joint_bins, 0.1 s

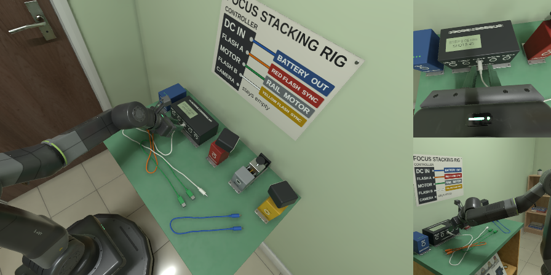R joints -19 14 94 -34 34 48, 610 54 77, 70 -9 -71, -13 -99 0, 26. Torso joints 135. Base. Camera 303 -316 701, 46 33 -82, 70 -71 10

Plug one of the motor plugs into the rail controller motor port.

127 126 130 119 137 146 50 128 128 128 128
